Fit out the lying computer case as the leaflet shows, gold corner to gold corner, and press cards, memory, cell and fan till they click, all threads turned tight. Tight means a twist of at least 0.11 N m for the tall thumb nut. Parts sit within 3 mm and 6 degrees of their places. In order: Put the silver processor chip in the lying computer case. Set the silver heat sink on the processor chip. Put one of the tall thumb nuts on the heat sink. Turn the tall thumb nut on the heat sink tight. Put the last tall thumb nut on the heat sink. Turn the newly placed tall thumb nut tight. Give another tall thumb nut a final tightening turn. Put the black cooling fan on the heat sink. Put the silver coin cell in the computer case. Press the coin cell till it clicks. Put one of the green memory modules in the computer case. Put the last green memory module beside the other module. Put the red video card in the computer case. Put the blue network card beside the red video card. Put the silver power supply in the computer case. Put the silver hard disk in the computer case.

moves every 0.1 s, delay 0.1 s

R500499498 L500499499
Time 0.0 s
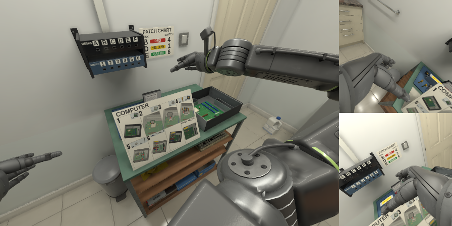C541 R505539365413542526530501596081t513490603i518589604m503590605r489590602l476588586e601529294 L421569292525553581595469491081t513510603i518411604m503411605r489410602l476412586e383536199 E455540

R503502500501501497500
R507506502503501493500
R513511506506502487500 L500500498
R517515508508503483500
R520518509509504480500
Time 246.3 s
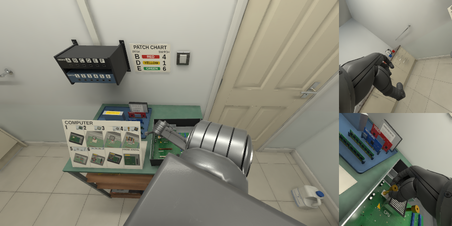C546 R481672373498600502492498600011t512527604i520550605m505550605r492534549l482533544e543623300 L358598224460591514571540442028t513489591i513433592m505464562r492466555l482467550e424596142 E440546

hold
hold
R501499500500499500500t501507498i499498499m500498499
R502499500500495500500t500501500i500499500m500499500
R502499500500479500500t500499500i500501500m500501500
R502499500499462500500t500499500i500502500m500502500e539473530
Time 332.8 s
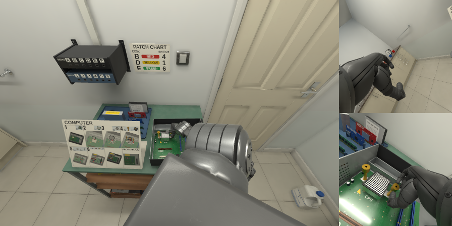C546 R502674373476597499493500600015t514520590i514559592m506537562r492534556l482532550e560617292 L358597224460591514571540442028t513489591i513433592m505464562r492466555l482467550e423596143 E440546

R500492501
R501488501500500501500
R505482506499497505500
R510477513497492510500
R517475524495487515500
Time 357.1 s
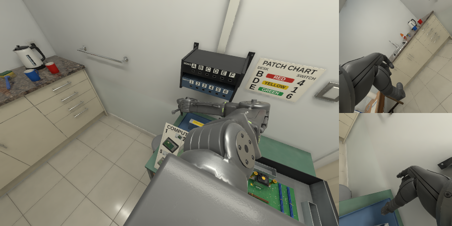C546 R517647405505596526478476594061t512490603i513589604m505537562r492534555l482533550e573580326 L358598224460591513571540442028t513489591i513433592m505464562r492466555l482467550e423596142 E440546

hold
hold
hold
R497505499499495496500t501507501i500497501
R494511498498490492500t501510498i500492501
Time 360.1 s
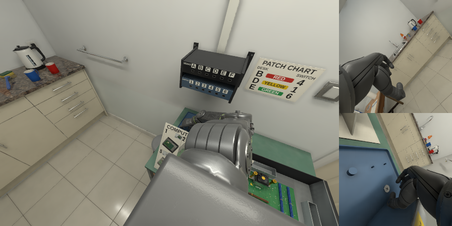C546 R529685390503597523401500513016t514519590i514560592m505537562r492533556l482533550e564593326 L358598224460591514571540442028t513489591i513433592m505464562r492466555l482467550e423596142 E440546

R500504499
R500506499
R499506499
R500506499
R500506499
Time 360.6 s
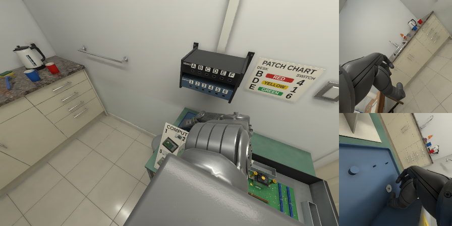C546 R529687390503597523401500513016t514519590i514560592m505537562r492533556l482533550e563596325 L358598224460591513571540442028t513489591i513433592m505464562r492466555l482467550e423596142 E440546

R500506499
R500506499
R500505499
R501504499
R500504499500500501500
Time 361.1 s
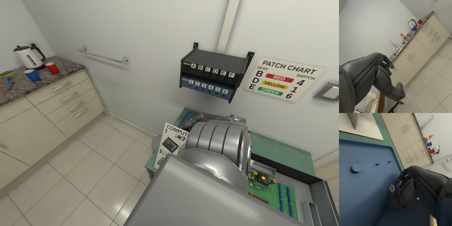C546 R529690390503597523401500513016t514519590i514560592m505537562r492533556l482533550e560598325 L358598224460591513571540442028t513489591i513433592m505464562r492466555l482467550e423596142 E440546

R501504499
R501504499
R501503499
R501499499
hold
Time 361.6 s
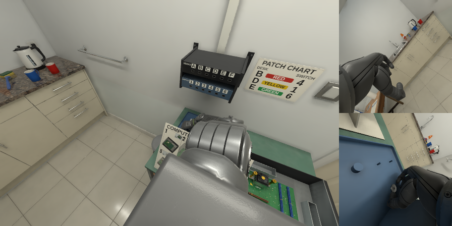C546 R529691390503597524401500513016t514519590i514560591m505537562r492533556l482533550e559600325 L358598224460591514571540442028t513489591i513433592m505464562r492466555l482467550e423596143 E440546

hold
hold
hold
hold
Rt500504500i500496500
Rt500505500i500495500
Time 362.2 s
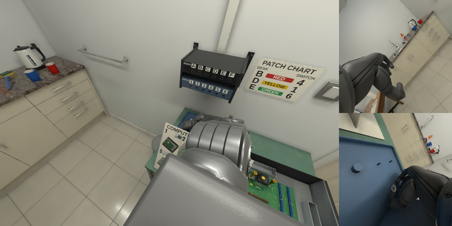C546 R529691390503597523401500513015t514520590i514559592m505537562r492533556l482533550e559599325 L358598224460591514571540442028t513489591i513433592m505464562r492466555l482467550e423596142 E440546

Rt501504500i501495500
Ri501495500
Rt501501500i501495500
Rt500502500i500495500
Rt500503500i500495500
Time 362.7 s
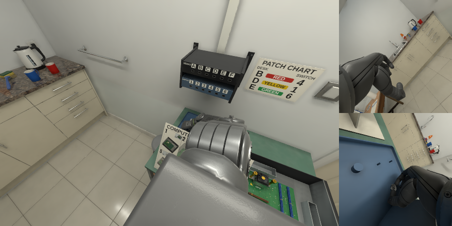C546 R529691390503597523401500513008t515524591i515552592m505537562r492533556l482533550e559599325 L358598224460591514571540442028t513489591i513433592m505464562r492466555l482467550e423596142 E440546

Rt500500499i500498499l500500499
Rt500503498i501496497m500500497r500500498l501500498
hold
Rt501505498i501496498m500500497r500500497l501500498
R501500499t500505498m500500497l501500498
Ri501495498r500500498
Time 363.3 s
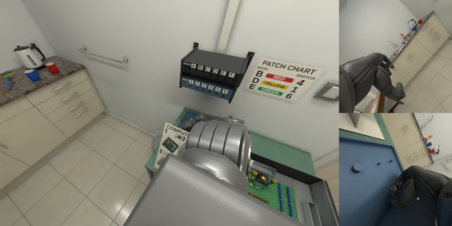C546 R529691390503597523401500513007t515524591i515551592m505537559r492533553l483533548e559599325 L358598224460591514571540442028t513489591i513433592m505464562r492466555l482467550e423596142 E440546

Rm500500497r500500498l500500498
hold
Rm500500498r500500498l500500498
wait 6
R501498499
R501496500
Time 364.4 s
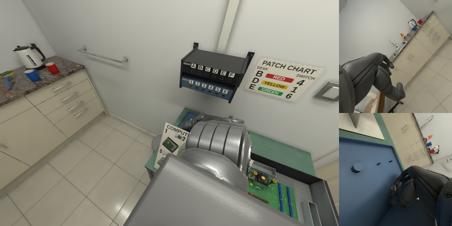C546 R529691390503597523401500513007t515524591i515551592m505537555r492533550l482533545e559599325 L358598224460591514571540442028t513489591i513433592m505464562r492466555l482467550e423596142 E440546

R501492500
R499489499
R496484495500498501500
R490479491499496502500
R480475484499492505500
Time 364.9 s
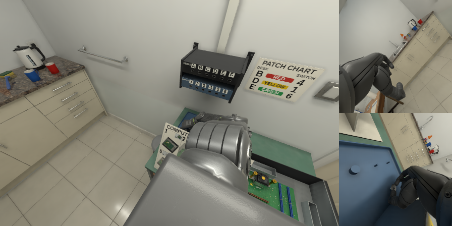C546 R528687390502597523401499512007t514524591i515551592m505537555r492533550l482533545e564595325 L358598224460591513571540442028t513489591i513433592m505464562r492466555l482467550e423596142 E440546

R471473478499489506500
R464471474500486507500
R461470473501485506500e513480503
R461468474501484505500e509477507
R462467476501484504500e505475512
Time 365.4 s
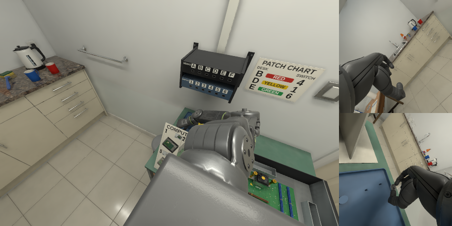C546 R514675381491597523401492494007t514524591i515551592m505537555r492533550l482533545e570586326 L357598224460591513571540442028t513489591i513433592m505464562r492466555l482467550e423596142 E440546

R466467481501486502500e502474514
R473471486502488500500
R483480492
hold
hold
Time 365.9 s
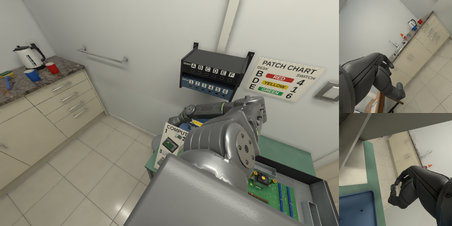C546 R502663374486596523403491477007t514524591i515551592m505537555r492533550l482533545e571577331 L358598224460591513571540442028t513489591i513433592m505464562r492466555l482467550e423596142 E440546

R501499499
hold
hold
B495501496
B486503488
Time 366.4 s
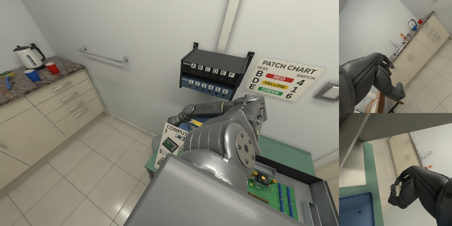C546 R502663374485596522403491476007t514524591i515551592m505537555r492533550l482533545e571577330 L358598224460591513571540442028t513489591i513433592m505464562r492466555l482467550e423596142 E440546

B475506478
B465508469
B456511461
B449513454
B442515448
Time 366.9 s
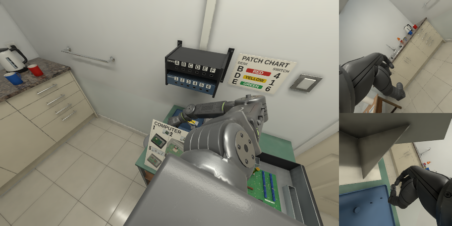C546 R502663373485596522403491477007t514524591i515551592m505537555r492533550l482533545e576577326 L358597224460591513571540442028t513489591i513433592m505464562r492466555l482467550e424595140 E440546

B437516443
B433517440
B432518438
B431519438
B432519439
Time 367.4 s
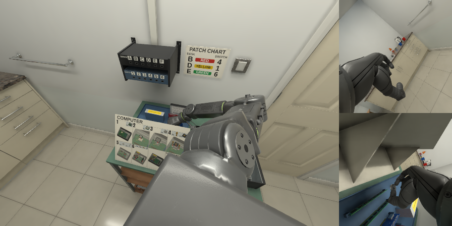C546 R502663374485596522403490476007t514524591i515551592m505537555r492533550l482533545e576577326 L358597224460591513571540442028t513489591i513433592m505464562r492466555l482467550e424596141 E440546

B435517441
B439516445
B445514450
B452512457
B460510464
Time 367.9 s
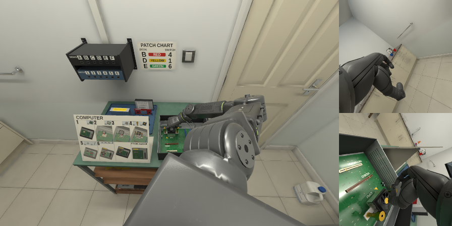C546 R501663374485596523403490476007t514524591i515551592m505537555r492533550l482533545e573577329 L357597224460591514571540442028t513489591i513433592m505464562r492466555l482467550e422596143 E440546

Rt501505498i500495498m500501499r500501499l500501499 B469507472
B479505481
B490502491
hold
Rr500501499l500501500
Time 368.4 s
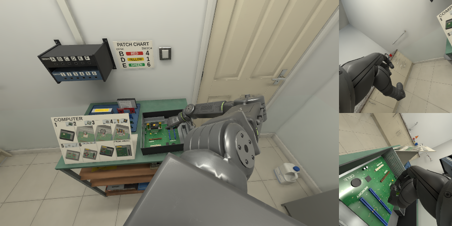C546 R501663374485596523403490476008t515524591i515551592m505538554r492534549l482534544e569577332 L357597224460591514571540442028t513489591i513433592m505464562r492466555l482467550e421596143 E440546

hold
hold
hold
R503506493500498500500
R503516488500495499500
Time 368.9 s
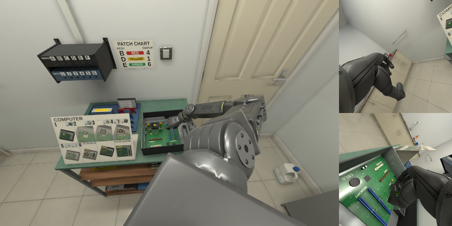C546 R502663374485596522403491476008t515524591i515551592m505538554r492535548l482535544e571578330 L358597224460591514571540442028t513489591i513433592m505464562r492466555l482467550e423596142 E440546

R504527482501492497500
R506534476501490496500
R509537472501488495500
R510536471501488495500e494518494
R509530475501490496500
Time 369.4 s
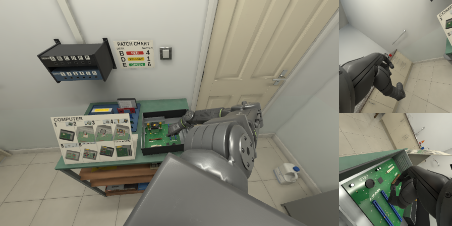C546 R504676365487597522407496464008t515524591i515551592m505538554r492535548l482535544e569586327 L358598224460591513571540442028t513489591i513433592m505464562r492466555l482467550e423596142 E440546

R506524481501493496500
R504514488500496497500
hold
hold
hold
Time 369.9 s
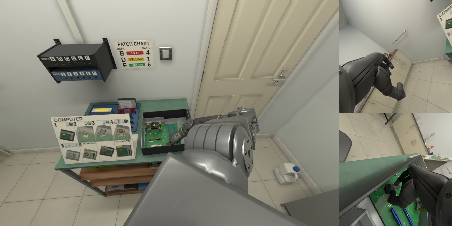C546 R506684359490597521410500456008t515524591i515551592m505538554r492535548l482535544e568589326 L358598224460591513571540442028t513489591i513433592m505464562r492466555l482467550e423596142 E440546

R501500499
R500502500
R499504500
R499505500
R499504500
R500504499
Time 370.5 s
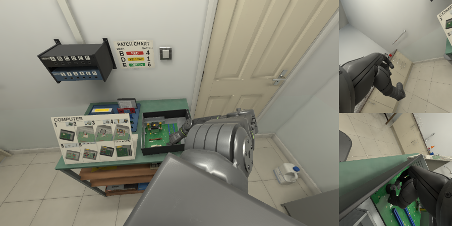C546 R506686359490597521410500456008t515524591i515551592m505538554r492535548l482535544e567591326 L358598224460591513571540442028t513489591i513433592m505464562r492466555l482467550e423596142 E440546

R501503499
R501503499
R501503499
R500503499
R500503499
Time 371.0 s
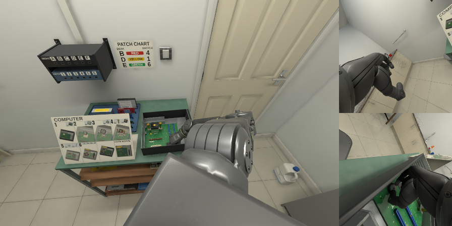C546 R506687359490597521410500456008t515525591i515551592m505538554r492535548l482535544e566592325 L358598224460591513571540442028t513489591i513433592m505464562r492466555l482467550e423596142 E440546

R501502499
R501499499
hold
hold
hold
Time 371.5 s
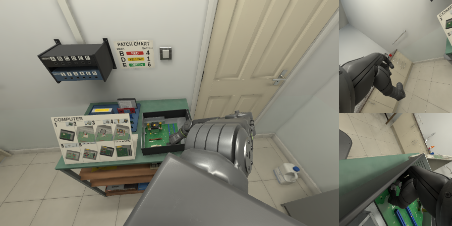C546 R506688359490597521410500456008t515524591i515551592m505538554r492535548l482535544e566592325 L358598224460591513571540442028t513489591i513433592m505464562r492466555l482467550e423596142 E440546

hold
hold
Rt500503499i500497499
Rt500501500i500499500
Rt500499500i500501500
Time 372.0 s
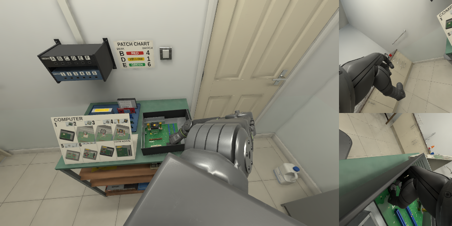C546 R506688359490597521410500456008t515524591i515551592m505538554r492535548l482535544e566592325 L358598224460591514571540442028t513489591i513433592m505464562r492466555l482467550e423596142 E440546

Rt500498500i500502500
Rt500497500i500503500
Rt499495500i499506500m500500501r500500501l500500501
Rt500497500
Rt500499500i499504500m500499502r500500502
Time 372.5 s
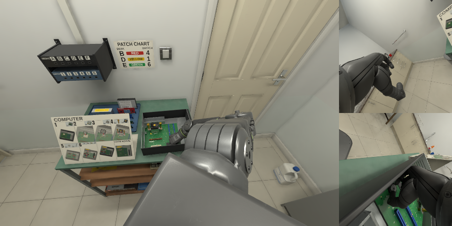C546 R506688359490597521410500456014t514520591i514556592m505538555r492535549l482535544e566592325 L358598224460591513571540442028t513489591i513433592m505464562r492466555l482467550e423596142 E440546

Rm500499504r500499504l500500501
Rm500500505l501498503
Rm500500505r500499504
Rr500500502l500499503
Rr500500502
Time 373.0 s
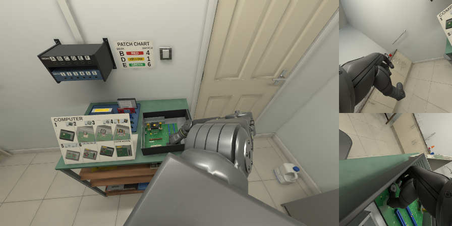C546 R506688359490597521410500456015t514520591i514559592m505537561r492534554l482533548e566592325 L358598224460591514571540442028t513489591i513433592m505464562r492466555l482467550e423596142 E440546

R501497500m500500501
R501495500l500500501
R500494499
R500495499
hold
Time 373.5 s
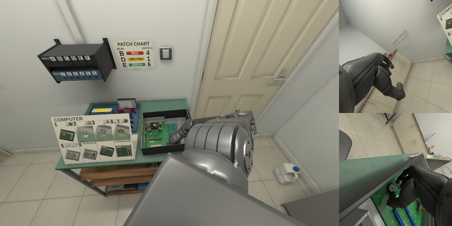C546 R506686359490597521410500456015t514520591i514559592m505537562r492534555l482533549e567591326 L358598224460591514571540442028t513489591i513433592m505464562r492466555l482467550e423596142 E440546

R501498499
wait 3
Rt500505500i501494500
R501499500
Ri501494500
Ri500494500
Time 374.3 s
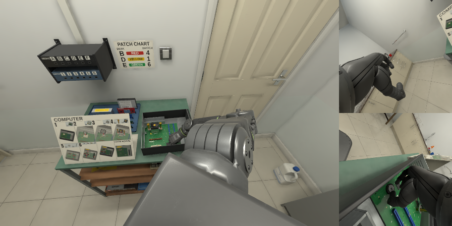C546 R506686359490597521410500456009t514524591i515554592m505537562r492534555l482533549e567591326 L358598224460591514571540442028t513489591i513433592m505464562r492466555l482467550e423596142 E440546

Rt500501500i500494500
Rt500502500i501494500
Rt500503499i501494499
Rt500504500i501494499
Rt500504500
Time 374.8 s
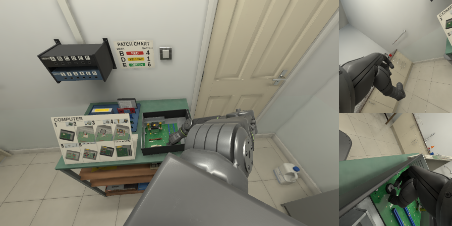C546 R506686359490597521410500456001t514527590i516545592m505537562r492534555l482533549e567591326 L358598224460591514571540442028t513489591i513433592m505464562r492466555l482467550e423596142 E440546

Rt500504500
Rt500504500
R500499500t500505500
Rt500505500
Rt500501499i500499499
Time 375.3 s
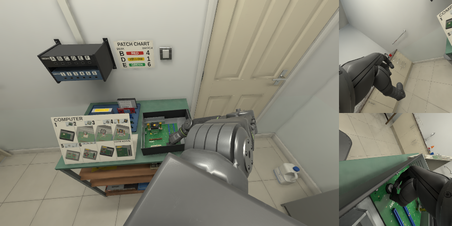C546 R506686360490597521410500456000t514533591i516543592m505537562r492534555l482533549e567591326 L358598224460591514571540442028t513489591i513433592m505464562r492466555l482467550e423596142 E440546

R500499500t501502498i501497498m500500499r500500499l501500499
Rm500500497r500500498l501500498
Rr500500498
R501501500t500503499m500500497r500500498
R501503500l500501499
R501504500r499501498
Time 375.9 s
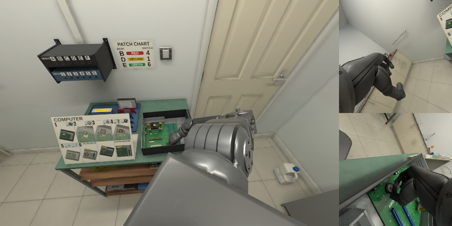C546 R505686360490597521410500456000t514533591i517542591m505537558r492534553l483533547e566591326 L358598224460591514571540442028t513489591i513433592m505464562r492466555l482467550e423596142 E440546

R500504499m500500499l500501499
R500504499
R501504499
R501504499
R501505499t501505497i500495497
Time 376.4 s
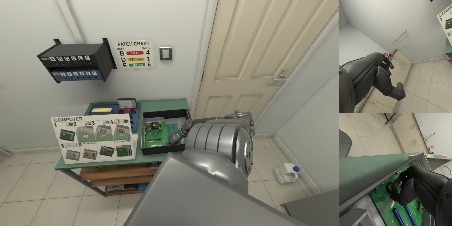C546 R505687360490597521410500456000t514533590i517542591m505537557r491534551l482534546e565593326 L358598224460591514571540442028t513489591i513433592m505464562r492466555l482467550e423596143 E440546

R501506499t502509495i501492495m500500499r500501499l500500499
R501507500t502510495i501491495m500500498r500500498l500500498
R501507500i502491495m500500498r500500498
R502508499m500500498r500501498l500501498
R502508499m500500498r500501498
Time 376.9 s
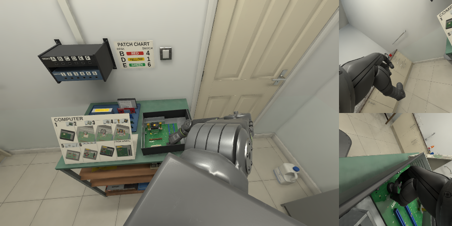C546 R505688361489597521410500456000t514533589i516542590m505537555r491535549l482534545e565594326 L357598224460591514571540442028t513489591i513433592m505464562r492466555l482467550e423596143 E440546

Rm500501498
Rr500501499l500500499
Rr500501499
hold
R502507500t502509496i502493496m500500499r500501499
R502504500t501503500i500497500m500500498r500501498l500501499
R501498504500502500500t501502500i500499500m500499500r500499500l501500500
R499488513500508500500m500499503r500499502l501499502
